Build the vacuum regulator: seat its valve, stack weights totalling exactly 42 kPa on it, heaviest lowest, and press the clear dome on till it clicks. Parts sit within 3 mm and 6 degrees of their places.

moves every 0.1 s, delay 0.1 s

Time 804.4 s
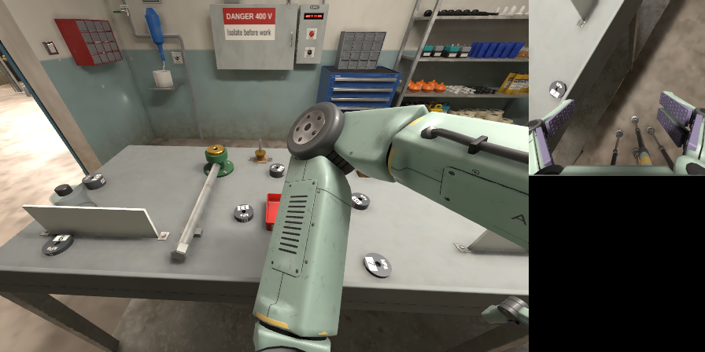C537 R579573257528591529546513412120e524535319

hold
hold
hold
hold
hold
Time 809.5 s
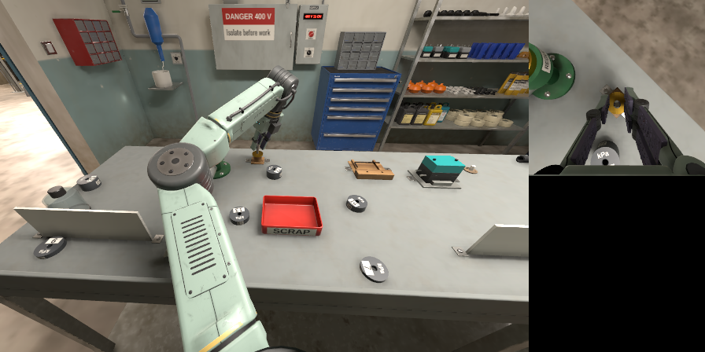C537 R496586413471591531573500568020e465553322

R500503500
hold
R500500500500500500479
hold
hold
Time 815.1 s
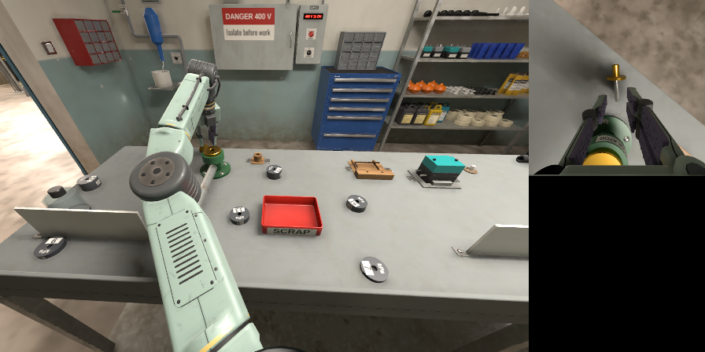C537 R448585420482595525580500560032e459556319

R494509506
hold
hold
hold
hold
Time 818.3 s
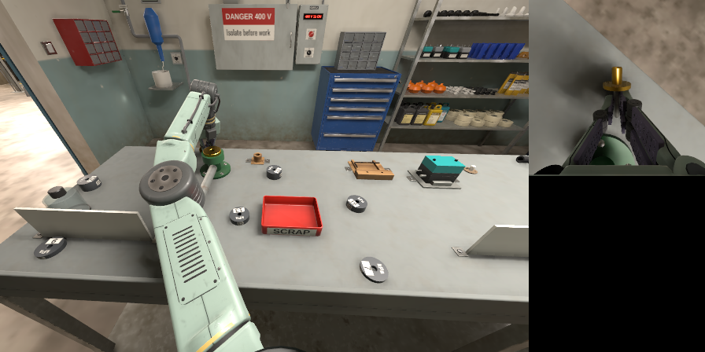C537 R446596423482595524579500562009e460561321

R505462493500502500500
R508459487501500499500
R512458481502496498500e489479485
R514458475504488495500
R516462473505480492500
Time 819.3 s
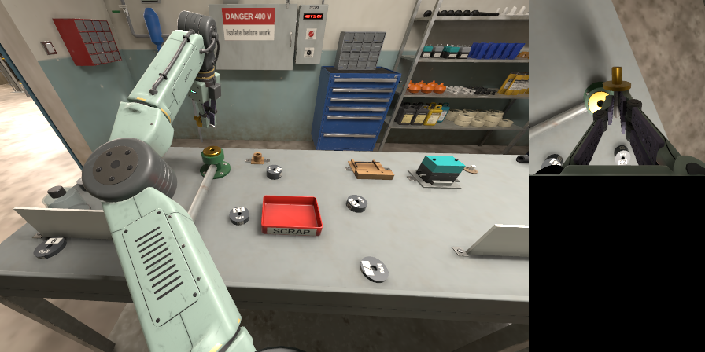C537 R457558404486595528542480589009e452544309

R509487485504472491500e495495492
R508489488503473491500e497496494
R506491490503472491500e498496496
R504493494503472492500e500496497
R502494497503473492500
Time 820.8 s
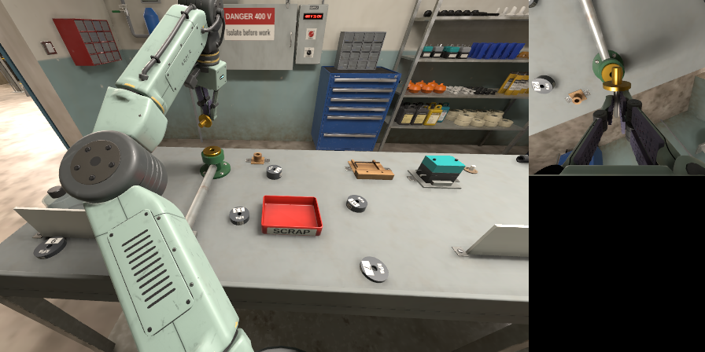C537 R462550395485595527407478528009e451540306

R500507499503472494500e499503501
R500508500504471494500e498504500
R500508500506472496500e495504498
R499508500509474499500e491504494
R499508501513476502500e488504491
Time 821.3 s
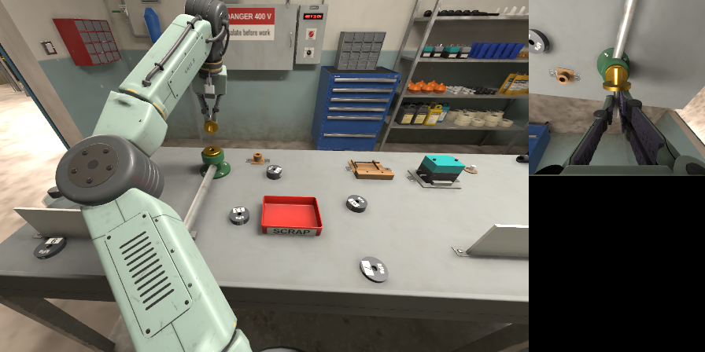C537 R462554395481595526404488475009e449542305

R499508501517478505500e485505487
R499507501520480508500e485504486
R499506500521482509500e487502487
R499506500521484510500e490500489
R498506501521486513500
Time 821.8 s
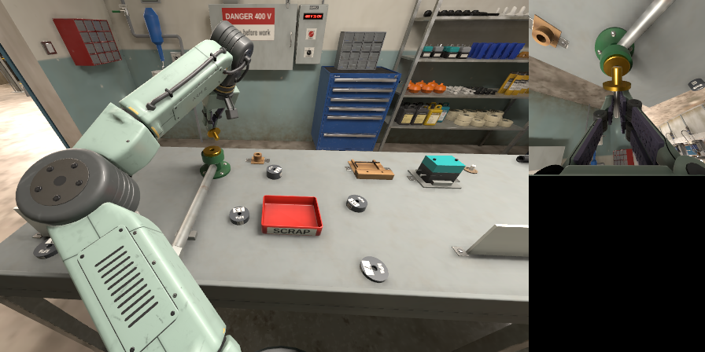C537 R461558396458580543423494436009e442543299

R499506501520489517500
R499506500519492519500
R499506500519493521500
R499505500517493522500e509494507
R500504500515494521500e513494510
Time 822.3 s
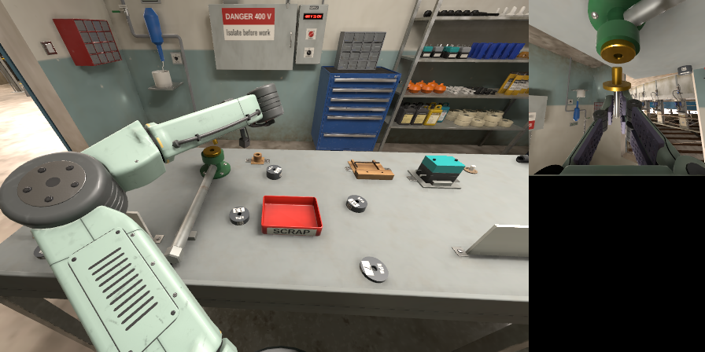C537 R460562396429541557438500422009e441543297

R500503500513494518500e512498512
R499503500510495515500
R500502500508496512500
R500501499505497507500
hold
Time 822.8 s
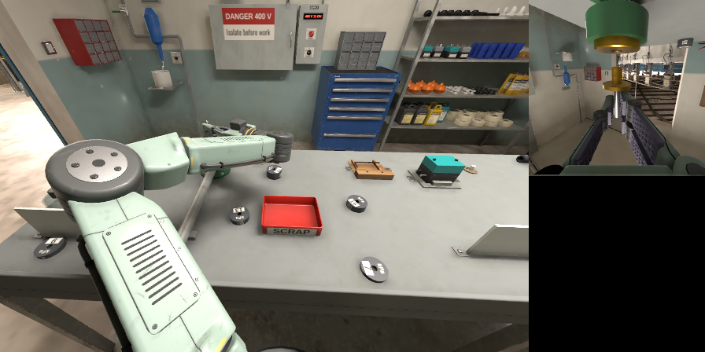C537 R460563396416503554446500416009e447542303

hold
hold
hold
R500501500
R499501500
R499500500500500501500
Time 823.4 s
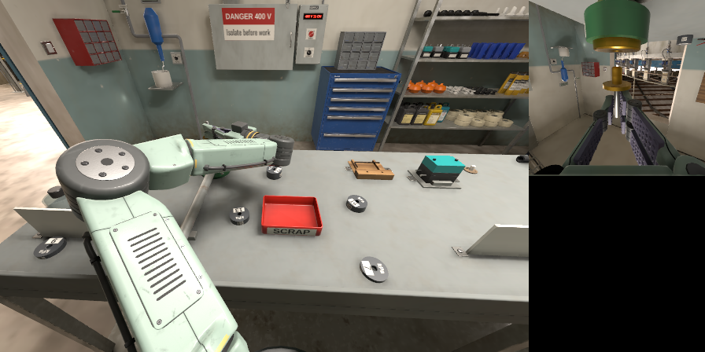C537 R460564396415500553447501415009e447543304

R500500500
hold
hold
R500507500
R501513501e501504503
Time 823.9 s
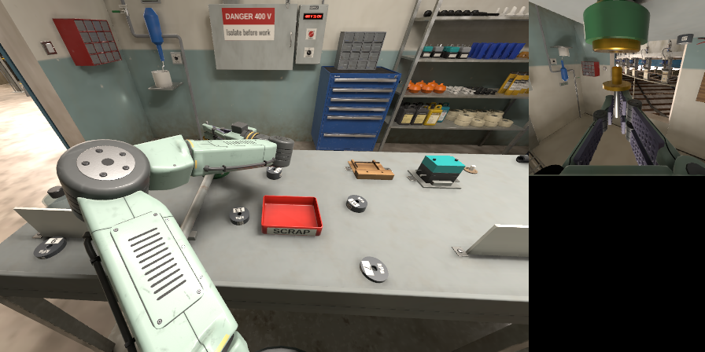C537 R460564396415500553447500415009e447543304

R501514501
R501510500
R500510500
R500510500
R500510500
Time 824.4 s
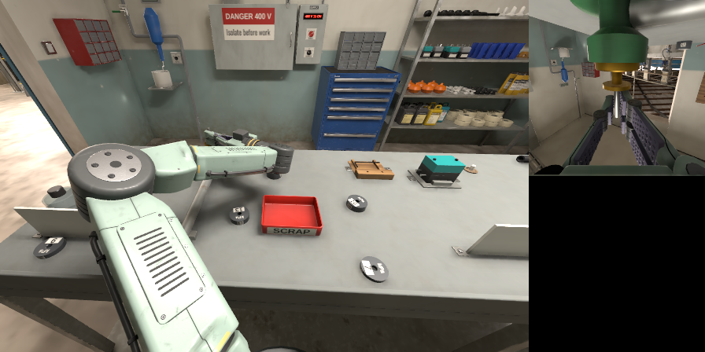C537 R461570396415500553447500415009e448545306

R500509500
R500507500
R500505500
R500503500
R500501500
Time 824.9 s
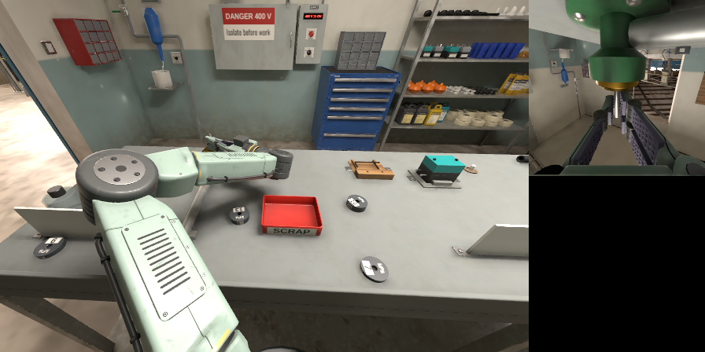C537 R461574396415500553447500415009e447548307

hold
hold
R500501500500500500510
hold
hold
hold
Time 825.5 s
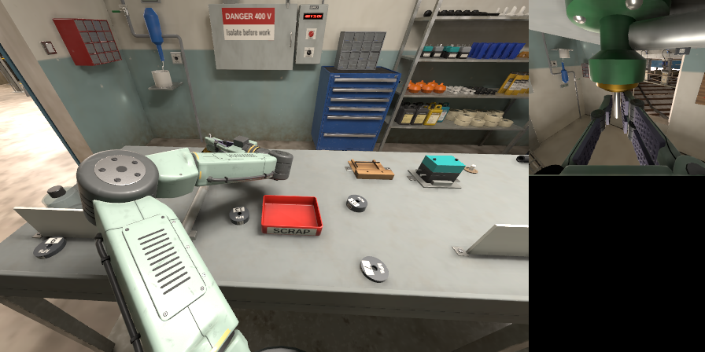C537 R461575396415500553447500415017e447548307

hold
hold
R503498498500500500511
R509496495499501499500e503494500
R515494493494503500540e503488497
R519491494485508502540e500485491
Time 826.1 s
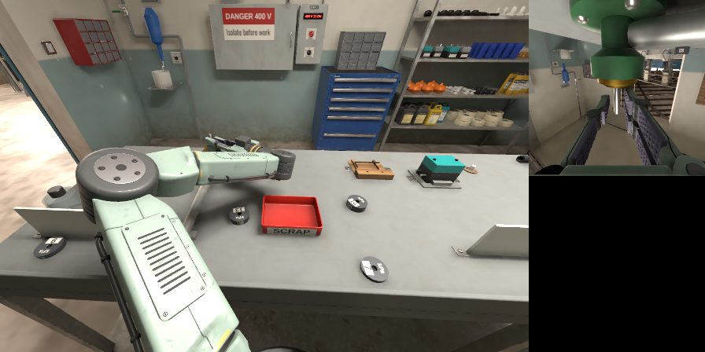C537 R463574395416501554446499416027e448548307

R525492496477513505540e494492489
R533496496471516508539e494497492
R539500496468518511500e497497495
R541501496468520513500e497502498
R539501496470521514500e497504500
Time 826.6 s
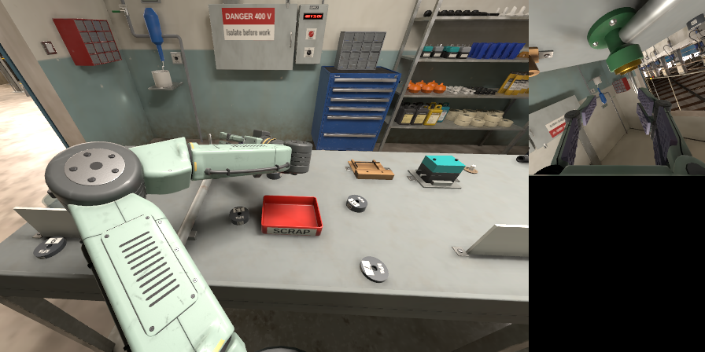C537 R480571392432520570430454445070e446543303

R538502496471522515500e498504501
R536501496473524516500e499502500
R532501496475524517500e498505501
R529501496475525518500e498505501
R528501497476527518500e498507502
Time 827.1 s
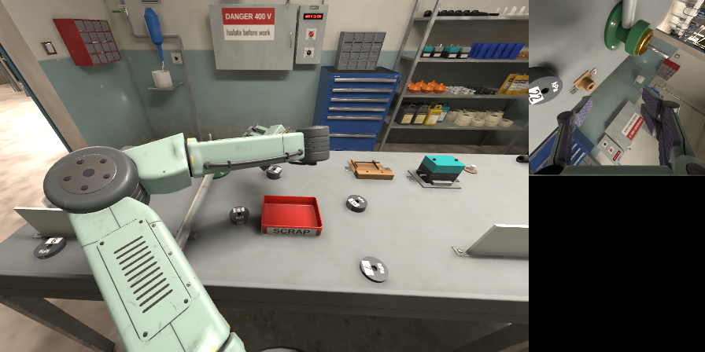C537 R500572389455542579440420509078e445545303

R524501498478527518500e497503500
R519501498479528519500e497509502
R513501498481529520500e495510500
R507503499482530519500e493504494
R501504499483530519500
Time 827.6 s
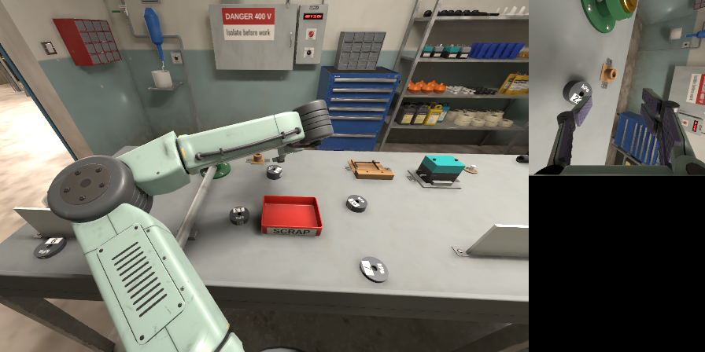C537 R510573388477561576489421561078e444549304

R500506499483531520500
R500508500484531519500
R501509500485532519500
R500509499486533519500e499501499
R500510499487533518500e501500501
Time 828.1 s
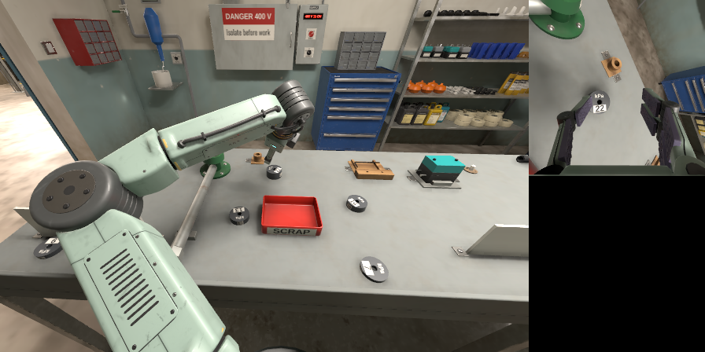C537 R511576388493577563554449568078e441549301

R500511499487533518500e503502505
R500513499486532517500e506502508
R500514500486531516500
R500513500488529515500
R500512499490525512500
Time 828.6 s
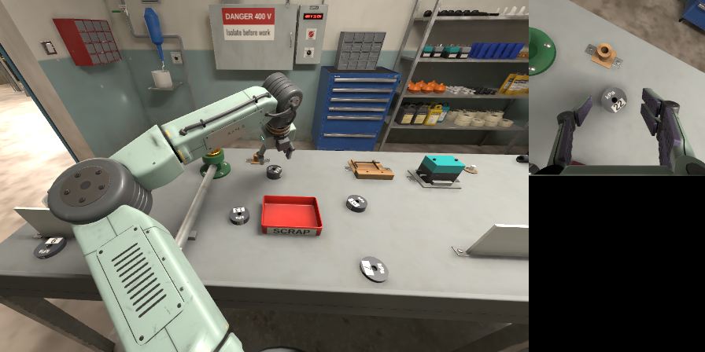C537 R511583387499590544595487529078e443550304

R500509499492520508500
R500506499495514505500
R500503500e501498500
R500501500500501501500
hold
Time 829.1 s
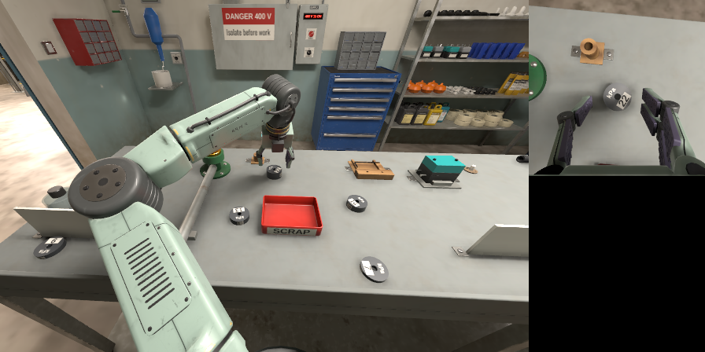C537 R511587387499594535600500503078e446552307

hold
R500508502
R500515503
R500518503
R500516503500500500487
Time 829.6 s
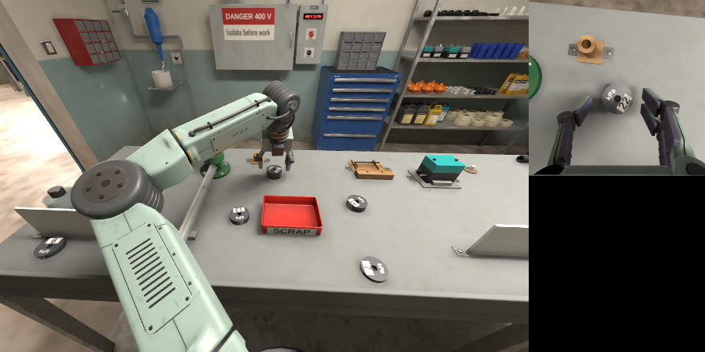C537 R511591388499594535600500504078e446553308

R500514502
R501511501
R500506501
R500502501
R500500500
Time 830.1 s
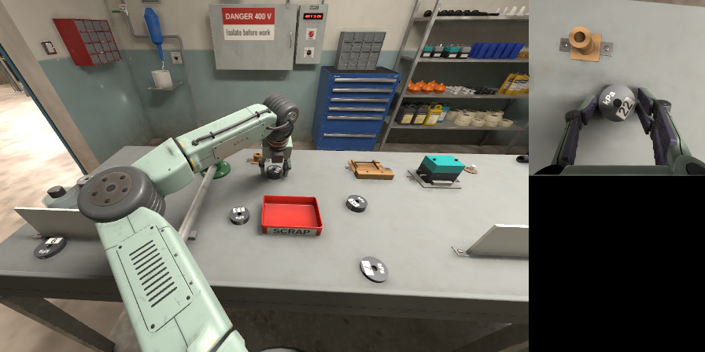C537 R511597389499594535600500504065e445556309

R500500500500500500478
hold
R500500500
hold
hold
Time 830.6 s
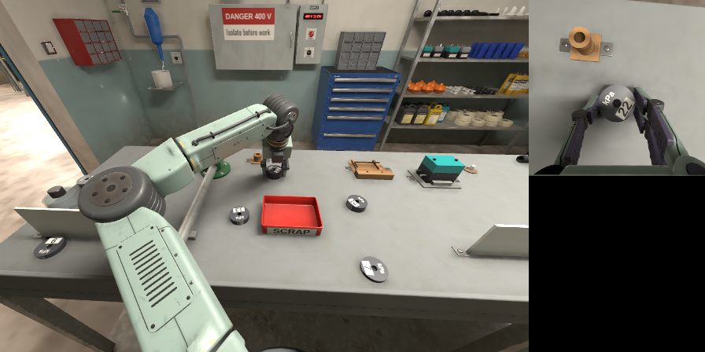C537 R511597389499594535600500504053e445557309

hold
hold
hold
hold
hold
R499489500e501492498
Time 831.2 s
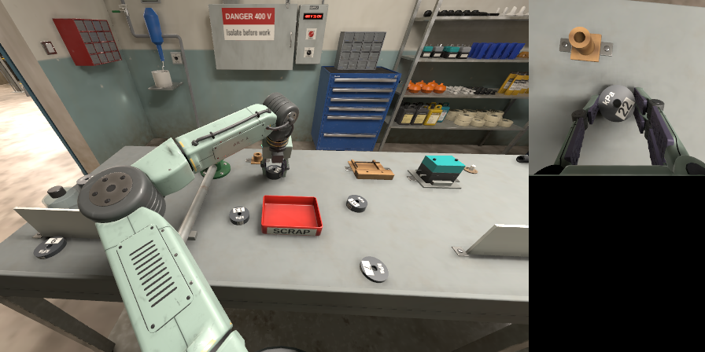C537 R511597389499594535600500504053e445557309

R498476500e503486497
R493464501e503484496
R487459501e501485494
R477458503500498500500e499484491
R468460505500496500500e499483490
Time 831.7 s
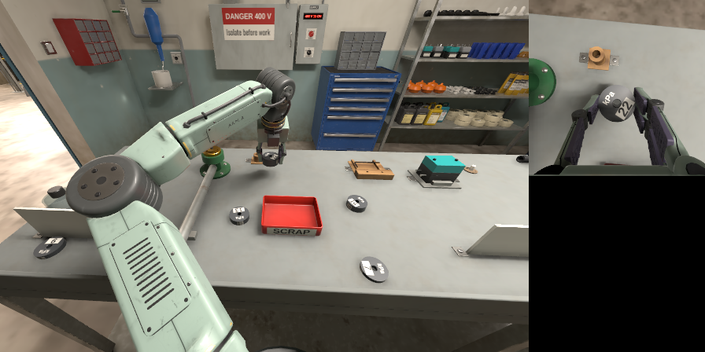C537 R507581389499594535600500504053e446550307

R461463506501494500500e497485489
R457467506501492500500e496488489
R455472506500492501500e497489489
R454475507500492501500e499489491
R452476507500492500500e500491494
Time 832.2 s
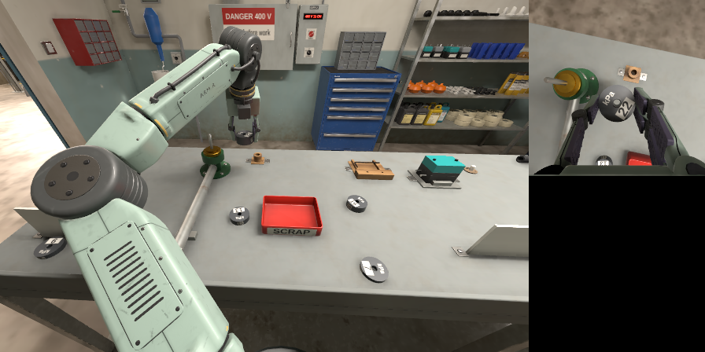C537 R484564393494594534599500516053e445543302

R455478506501492500500e500493495
R458482505501492501500e501493496
R464487505501494501500e501495498
R472496504e498500498
R480505503e496503498
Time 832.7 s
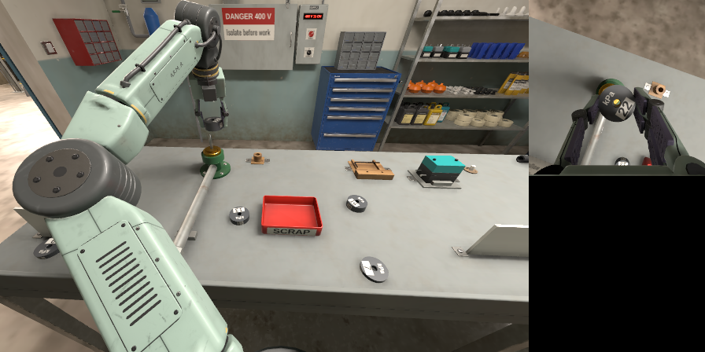C537 R462555396490594534596500529053e445540299

R490505502
R497501500
hold
hold
hold
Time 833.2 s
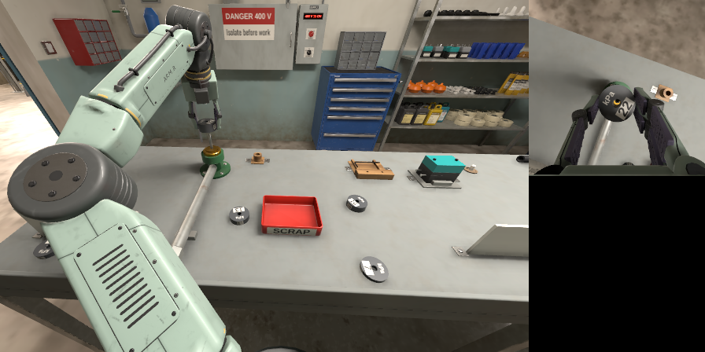C537 R458557397490594534596500529053e443541298

hold
hold
R501498499
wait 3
R500504500
R500509500
R500510499
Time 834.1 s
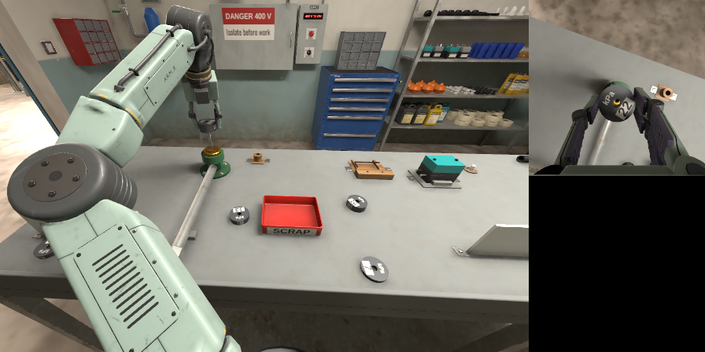C537 R458558397490594534596500529053e443541298

R500509499
R500514500
R500521500
R500525500e491511496
R500524499e492509496
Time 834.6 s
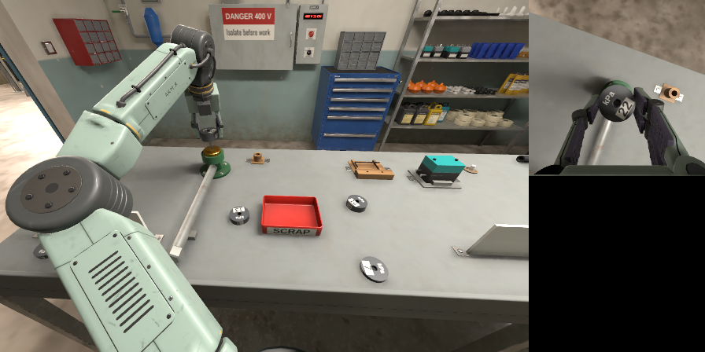C537 R458566397490594534596500529053e440546298

R500516499e495506498
R500507499
R500500500
hold
hold
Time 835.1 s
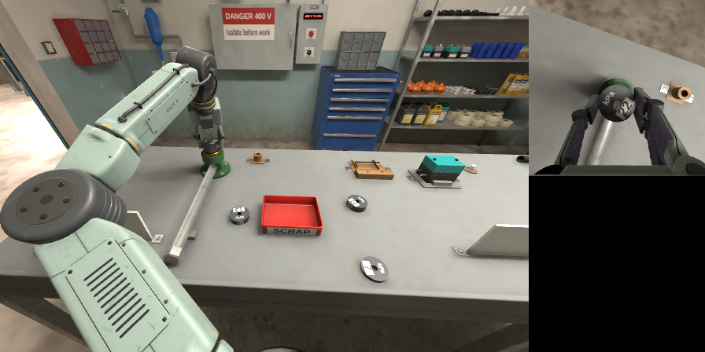C537 R458574397490594534596500529053e437549296

hold
R500499499500500500510
hold
hold
R500501500
R501497497500500500515
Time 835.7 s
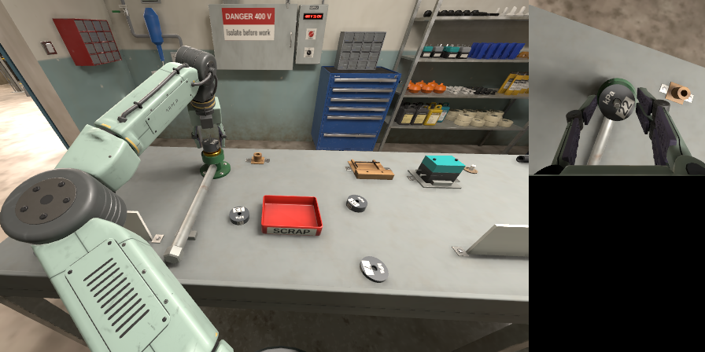C537 R458574397490594534596500529063e437549296

R503488492
R508486482
R514495471499503500500
R517504462499506500500e483501475
R519509458499509500500e481504471
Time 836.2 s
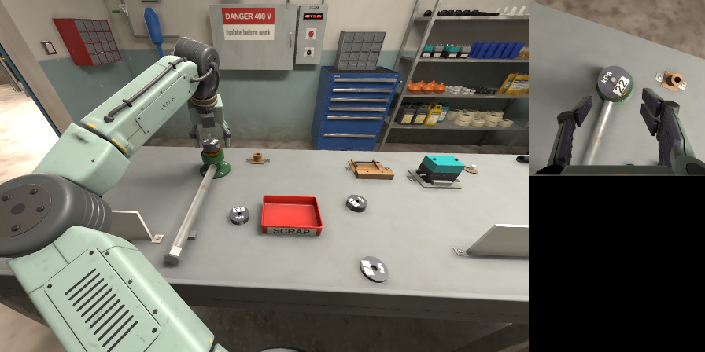C537 R462570387491594534597500526078e435547292

R520511456499511499500e482508472
R521512455498511499500e483510473
R520512456498510499500e485511475
R521513455498510499500e487511476
R521514455498511500500
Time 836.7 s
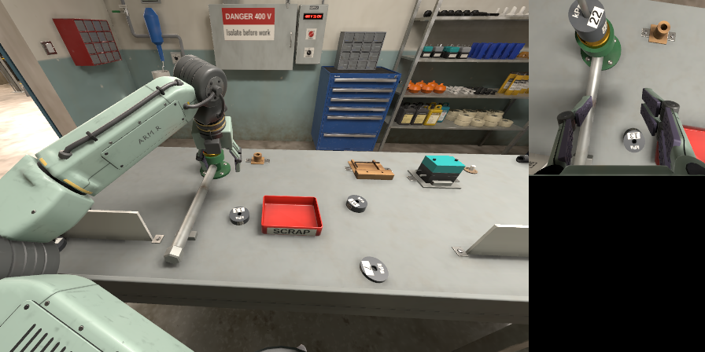C537 R473576363497594534600500507078e425552277

R520515457498513500500
R518516461498511499500e490515481
R516517466498507499500e493511484
R514518472e495509488
R510519482e496509492
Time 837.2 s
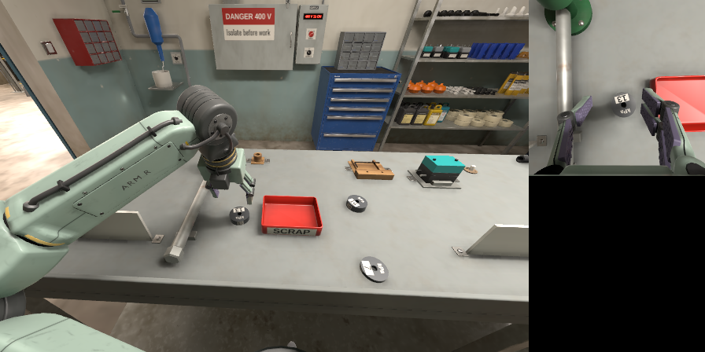C537 R483584342503594533600501490078e419559266

R506515490
hold
hold
R500500500
hold
R500505501
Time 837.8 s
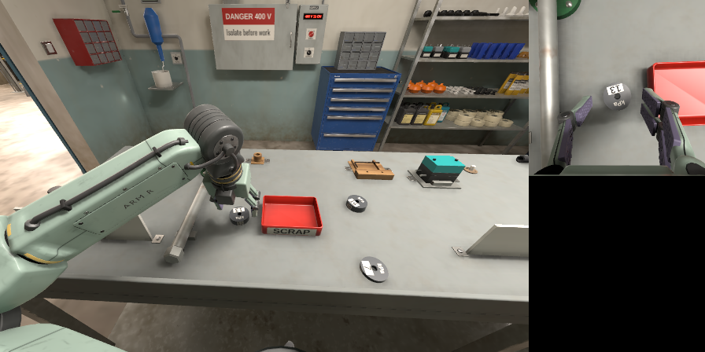C537 R485589338503595532600500490078e418561263

R500514502
R500518503500500500487
R501516503
R501511502
hold
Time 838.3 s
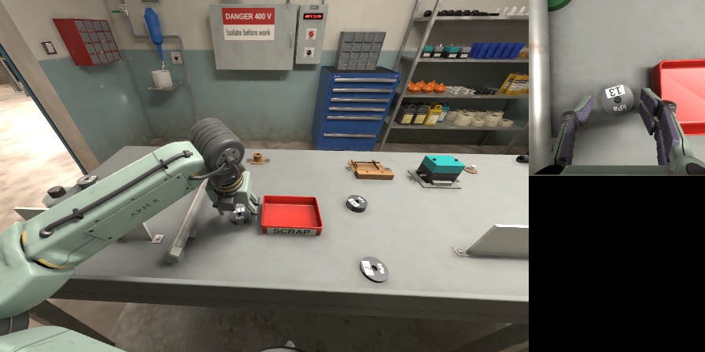C537 R485596340503595532600500490070e417565264

R500501500
R500500500501500500478
hold
R500500500500500500500
hold
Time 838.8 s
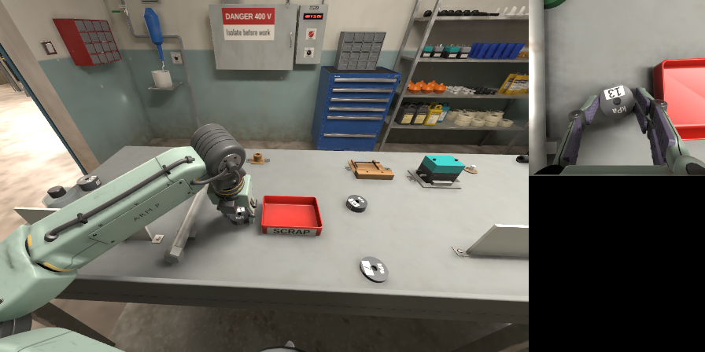C537 R485597340503594533600500490055e417566264

hold
hold
hold
hold
R499490501e501492499
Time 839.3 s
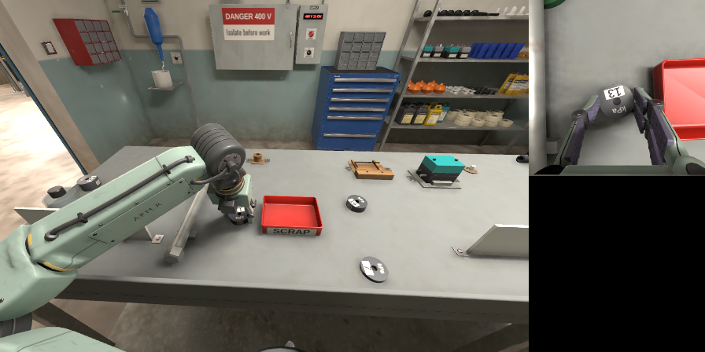C537 R485597340503595532600500490053e417566264

R498479504e503486502
R495471510e504485506
R492467517500499500500e506484511
R488467526500496500500e508481514
R484468533500493500500e510479517
